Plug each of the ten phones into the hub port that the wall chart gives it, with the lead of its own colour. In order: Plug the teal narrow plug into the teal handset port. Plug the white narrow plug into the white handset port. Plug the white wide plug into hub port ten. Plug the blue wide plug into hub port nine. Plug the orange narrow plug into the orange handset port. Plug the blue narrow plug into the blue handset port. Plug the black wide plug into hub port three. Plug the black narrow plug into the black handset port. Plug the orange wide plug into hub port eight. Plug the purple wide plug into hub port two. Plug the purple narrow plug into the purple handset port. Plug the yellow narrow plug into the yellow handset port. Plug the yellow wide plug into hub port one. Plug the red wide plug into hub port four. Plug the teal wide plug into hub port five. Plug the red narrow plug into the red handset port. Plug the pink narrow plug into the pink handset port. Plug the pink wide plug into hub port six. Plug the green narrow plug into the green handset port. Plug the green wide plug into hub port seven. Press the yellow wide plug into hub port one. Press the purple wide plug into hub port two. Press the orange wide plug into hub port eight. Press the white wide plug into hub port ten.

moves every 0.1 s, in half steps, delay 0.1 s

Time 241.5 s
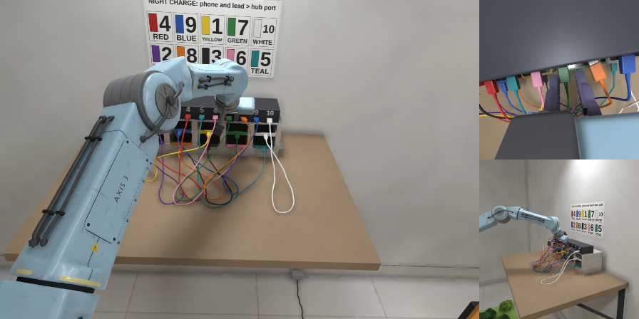C535 R496616474499583555600502500023e464560373

R499488492
R495476484
R493466477499506502500
R491466473498516503540
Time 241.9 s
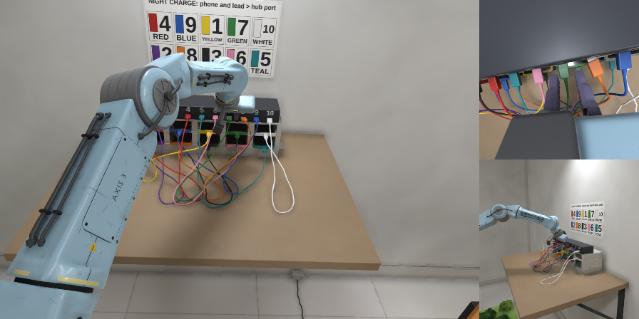C535 R496613472499583556600502500023e463556371

R485474473496532505540
R477482475495544509540e432478493
R473488479496550512537e428488498
R472488481496554512500
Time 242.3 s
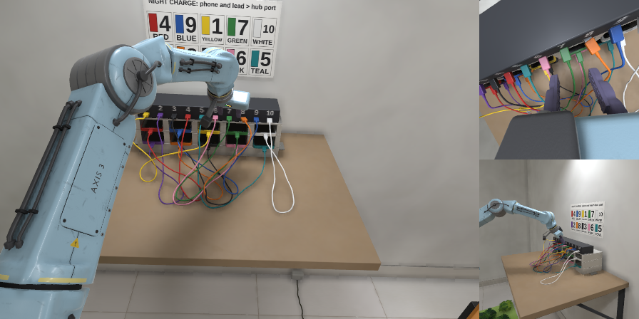C535 R493608467505584554598505482042e453549368

R473488489497556513500
R470490500499556512500
R470490510500556513500
R471488515503554512500
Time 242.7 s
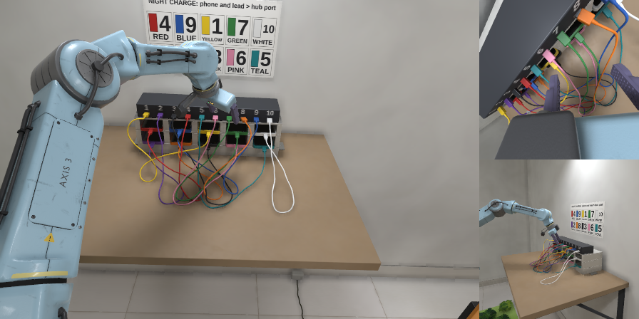C535 R486605464519587546579514440072e440550369

R474490518503548510500
R479494517503538510500
R486496512502526507500
R492498507502516504500
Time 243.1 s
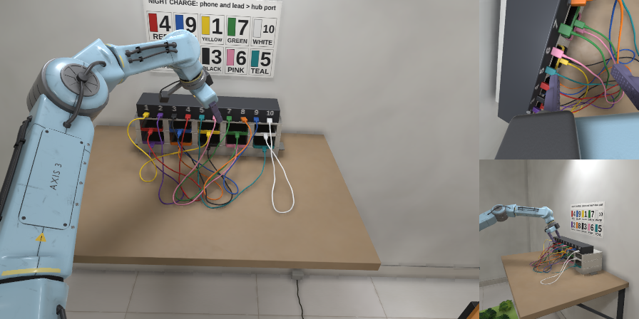C535 R481603468527588539551521417072e434558373

hold
R499500502500502500500
hold
hold
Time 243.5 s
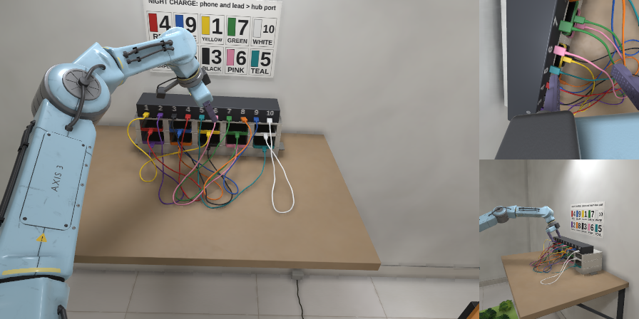C535 R480603469529588537544522413072e434560374

hold
R486500492
R469500484500498503500
R445498473500496503500
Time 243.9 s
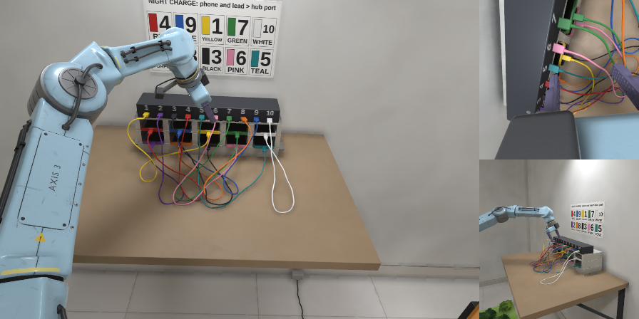C535 R478603468529588537544522413072e433560374

R426500465499496504500
R408500472500496507500
R401500484500496507500e440490474
R401500494498496506500
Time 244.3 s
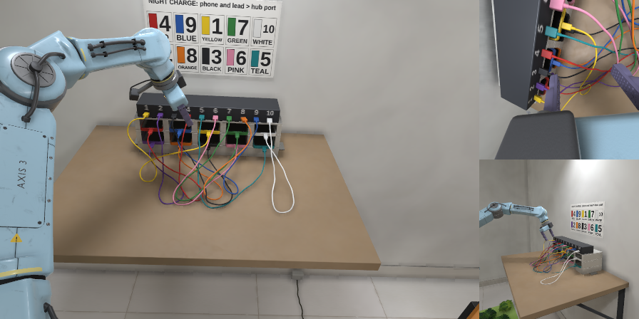C535 R460603462523589538546525415072e421552367

R399502500498496506500
R401502507500496507500
R402502516500496507500
R413502524499496504500
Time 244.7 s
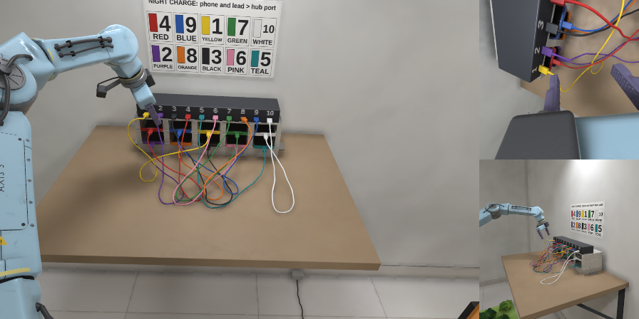C535 R439603463518591538547526416072e411554364

R432502529500496503500
R453502525500496503500
R473502515
R487500507
